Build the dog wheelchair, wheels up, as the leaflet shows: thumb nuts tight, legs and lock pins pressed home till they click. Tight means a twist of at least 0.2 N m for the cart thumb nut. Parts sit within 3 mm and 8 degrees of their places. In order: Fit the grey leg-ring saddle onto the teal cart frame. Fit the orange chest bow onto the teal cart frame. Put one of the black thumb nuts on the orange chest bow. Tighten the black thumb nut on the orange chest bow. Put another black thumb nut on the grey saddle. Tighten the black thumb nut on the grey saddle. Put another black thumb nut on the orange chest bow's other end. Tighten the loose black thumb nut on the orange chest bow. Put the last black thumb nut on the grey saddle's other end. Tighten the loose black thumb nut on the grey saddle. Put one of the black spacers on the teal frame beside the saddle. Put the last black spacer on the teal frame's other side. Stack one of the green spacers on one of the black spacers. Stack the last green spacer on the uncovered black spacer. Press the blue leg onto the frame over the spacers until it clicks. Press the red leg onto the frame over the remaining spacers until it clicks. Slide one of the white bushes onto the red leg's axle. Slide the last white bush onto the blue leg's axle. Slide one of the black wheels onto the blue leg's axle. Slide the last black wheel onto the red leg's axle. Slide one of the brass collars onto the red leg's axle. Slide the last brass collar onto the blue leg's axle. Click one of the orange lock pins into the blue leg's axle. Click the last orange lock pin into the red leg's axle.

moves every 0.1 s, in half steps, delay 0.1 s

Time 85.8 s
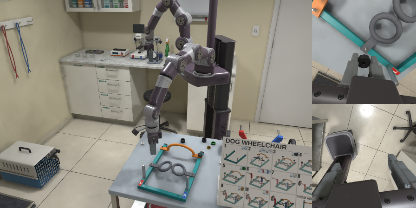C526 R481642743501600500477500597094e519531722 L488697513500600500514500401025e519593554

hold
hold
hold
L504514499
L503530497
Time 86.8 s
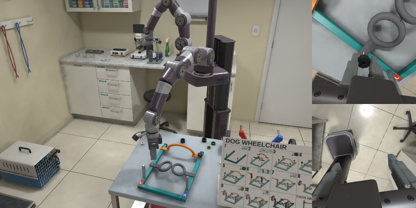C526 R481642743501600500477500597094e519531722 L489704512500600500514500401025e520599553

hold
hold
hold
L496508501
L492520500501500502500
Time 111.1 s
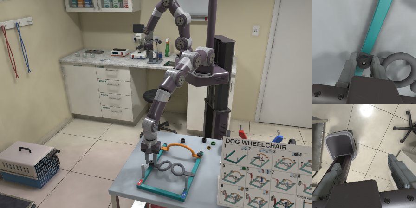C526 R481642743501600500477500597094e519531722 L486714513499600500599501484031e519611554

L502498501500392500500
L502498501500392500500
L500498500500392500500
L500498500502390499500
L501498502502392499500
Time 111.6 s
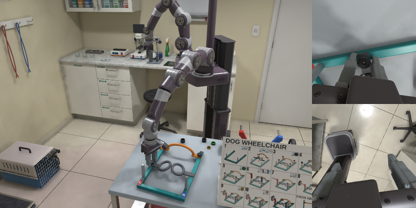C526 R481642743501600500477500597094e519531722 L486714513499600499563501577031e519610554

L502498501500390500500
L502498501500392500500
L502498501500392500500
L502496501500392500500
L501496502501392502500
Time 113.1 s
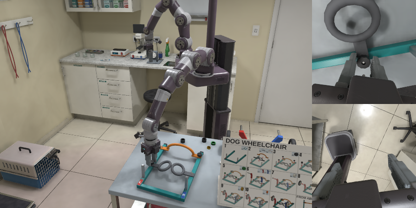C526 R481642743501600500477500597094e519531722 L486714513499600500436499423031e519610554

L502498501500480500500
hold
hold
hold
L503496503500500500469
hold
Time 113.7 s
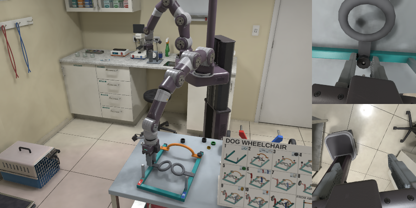C526 R481642743501600500477500597094e519531722 L486714513499600500451499413031e519611554

hold
hold
L501498502500508500500
L501498502500546500500
L501498502500586500500
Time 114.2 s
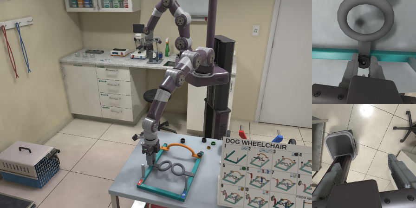C526 R481642743501600500477500597094e519531722 L487714513499600500439499421024e519610554

L501498502499604502500
L501498502499606502500
L502498501498608501500
L502498501499606502500
L501498502499608502500
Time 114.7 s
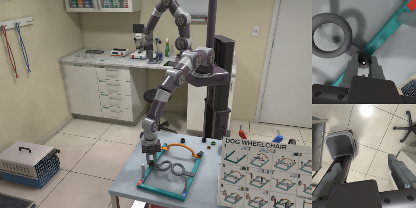C526 R481642743501600500477500597094e519531722 L487714513499600500401499511024e519610554

L501498502499608502500
L501498502499608502500
L501498502499606502500
L501498502501606502500
L502498501500604500500
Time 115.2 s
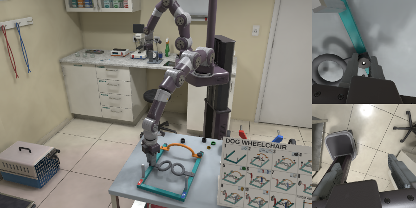C526 R481642743501600500477500597094e519531722 L486714513499600500450500586024e519610554

L502498501499580502500
L502498501499558502500
L502498501500548500500
L502498501500546500500
L502498501500546500500
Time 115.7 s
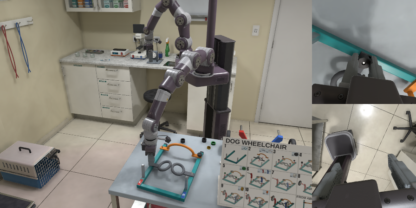C526 R481642743501600500477500597094e519531722 L486714513499600500513500599024e519610554

L502498501498546501500
L502498501498546501500
L501498502498546501500
L501498502498546501500
L502498501498546501500
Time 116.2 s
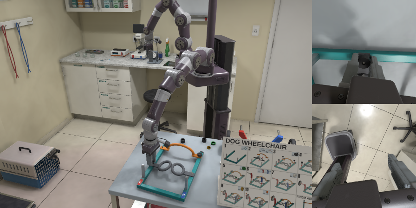C526 R481642743501600500477500597094e519531722 L486714513499600500555500584024e519610554

L502498501498546501500
L502498501499546502500
L502498501499546502500
L502498501498544501500
L501498502498534501500
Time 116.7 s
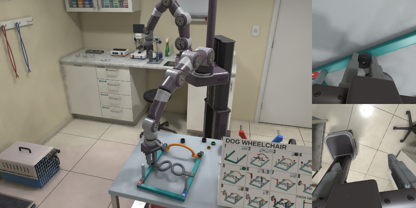C526 R481642743501600500477500597094e519531722 L487714513499600500585501553024e519610554

L501498502498524501500
L502498501500492500500
hold
hold
hold
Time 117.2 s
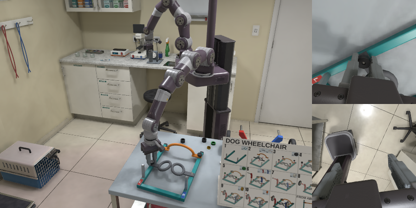C526 R481642743501600500477500597094e519531722 L487714513499600500588501548024e519610554

hold
L502498501500498500510
L502498501500498500506
hold
hold
L501486502
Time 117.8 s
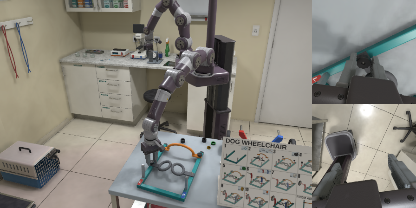C526 R481642743501600500477500597094e519531722 L487715513499600500588501548030e519610554

L501466502
L500454508500502500515
L500458521502504501500
L499470538502506501500
L497486566502510501500
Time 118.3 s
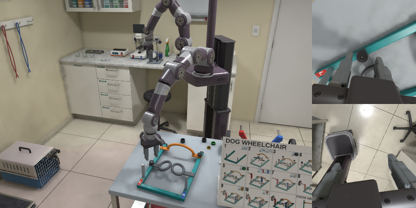C526 R481642743501600500477500597094e519531722 L486706516499600500588501547045e518601554

L495500589504516501500
L494506604506520500500
L493508615507524502500
L493508617507526502500
L495508616509528502500
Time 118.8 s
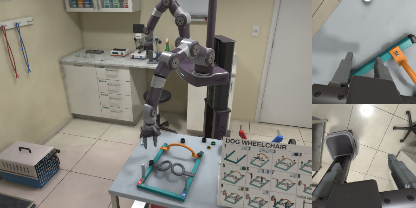C526 R481642743501600500477500597094e519531722 L484707546498600505596501528045e511589566

L495508614509528502500
L493508615509526502500
L493508615508524500500
L494508611508522500500
L496508597506518500500
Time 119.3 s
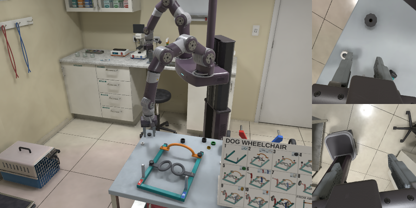C526 R481642743501600500477500597094e519531722 L482710574500599511600500506045e505588578

L496506576504512501500
L497504553504508501500
L499500532
L499500519502502501500
L501500510
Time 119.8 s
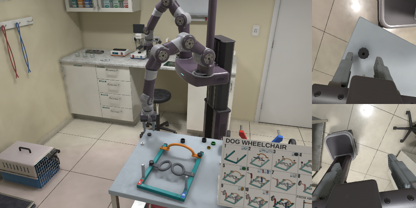C526 R481642743501600500477500597094e519531722 L481711590501599513600500497045e501588590

hold
hold
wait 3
L501500498
hold
hold
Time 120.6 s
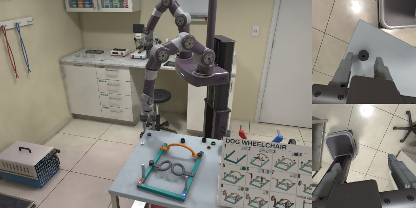C526 R481642743501600500477500597094e519531722 L481711591500599514600500497045e501588590

hold
L502514501500502500500
L502530501500504500500
L502532501
L502526499
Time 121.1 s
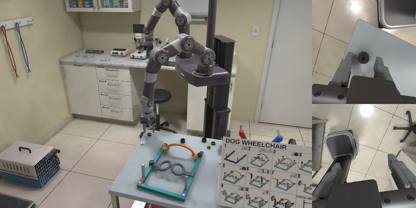C526 R481642743501600500477500597094e519531722 L481717591501599514600500495045e501593590

L502520499
L502514499
hold
hold
L502498501500500500460
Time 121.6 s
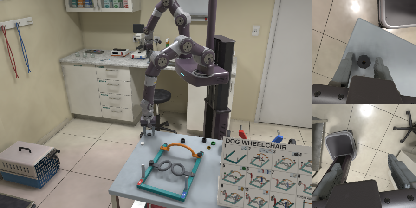C526 R481642743501600500477500597094e519531722 L481720591501599514600500495045e500597590

L502500501500500500460
L502500499500500500463
L502498499
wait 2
L504476499
L505454496500498500500
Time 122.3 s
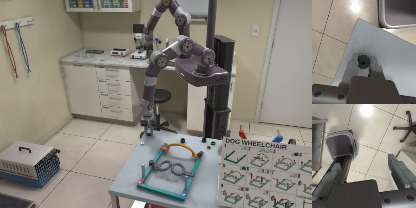C526 R481642743501600500477500597094e519531722 L481720591501599514600500495024e500597590

L510452484500492500500
L519460465500488500500
L532472438500480500500
L544482416499474498500
L550484402499468498500
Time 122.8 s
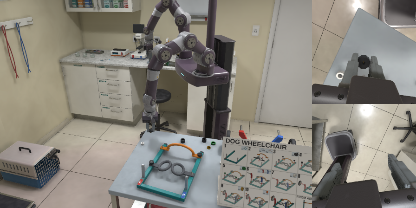C526 R481642743501600500477501597094e519531722 L486709581499599514600500508024e507586581

L552484397499464498500
L550486403500468500500
L544486418498476499500
L532490440498484499500
L520494461498490499500
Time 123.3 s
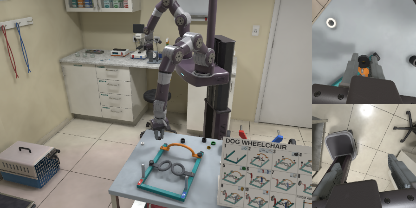C526 R481642743501600500477500597094e519531722 L498706557495599514594500533024e518583567

L513496479
L507496489500498500500
L505496494
hold
hold
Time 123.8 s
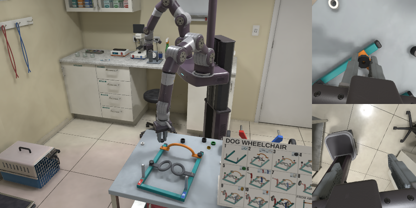C526 R481642743501600500477500597094e519531722 L501705551495599513592500538024e521583563

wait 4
L501498502
hold
L502498501
hold
hold
L503508497
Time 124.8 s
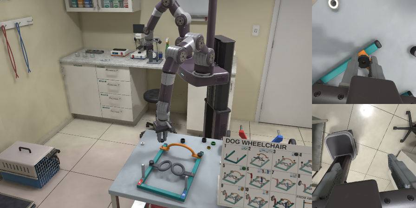C526 R481642743501600500477500597094e519531722 L501705551495599513593500538024e521583563

L504518493
L504516493
L503510497
L501506498
L502508499
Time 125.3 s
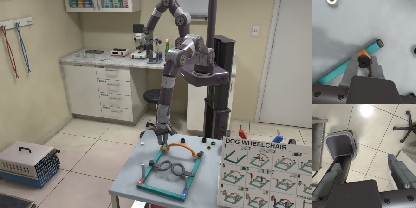C526 R481642743501600500477500597094e519531722 L501708549495599513592500538024e521587562

L502510501
L502510501
L502510501
L502510501
L502506501
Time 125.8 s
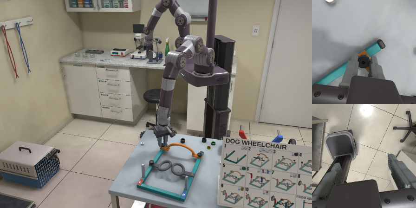C526 R481642743501600500477500597094e519531722 L501712549495599513593500538024e521590561

hold
hold
hold
L502500501500498500510
L502500501499498498508
hold
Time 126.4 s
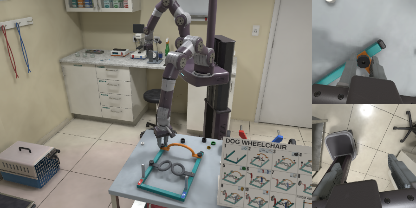C526 R481642743501600500477500597094e519531722 L501712549495599513592499539034e521591561

L501498502
L502494501496502499500
L504486499491502498500
Re500502500 L501484498488484495500e483476505
L504490499485452492500
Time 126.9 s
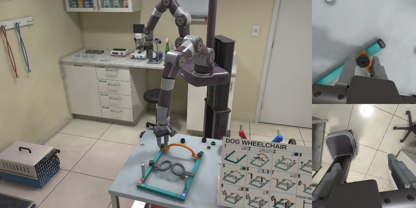C526 R481642743501600500477500597094e519531722 L501711549497600509592500540032e519587562

L503496497484432490500
L502496499491422492500
L502498501497414497500
L502498501498412501500
L502498501500414500500
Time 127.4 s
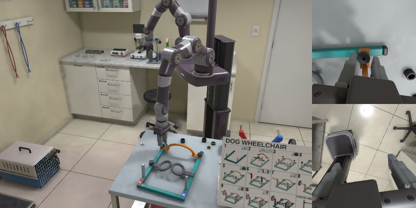C526 R481642743501600500477500597094e519531722 L501710549501600500552500585032e516586564

L502498499500414500500
L500500500500412500500
L500498500500412500500
L502498501500414500500
L502498501500414500500
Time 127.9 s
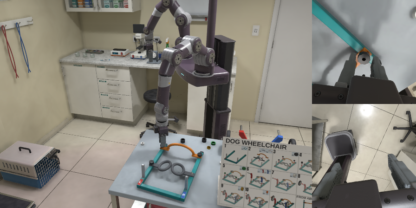C526 R481642743501600500477500597094e519531722 L501710549500600500471500596032e516586564

L502498501500414500500
L502498501500414500500
L502498501500412500500
L500498500500414500500
L500498500500414500500
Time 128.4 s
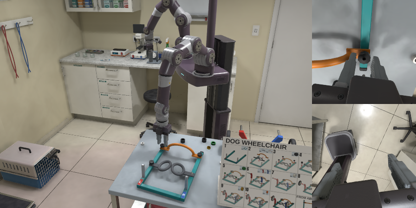C526 R481642743501600500477500597094e519531722 L502710549500600500406500535032e516586563

L502498501500414500500
L502498501500414500500
L501498502500414500500
L502500501499412498500
L502500501499412498500
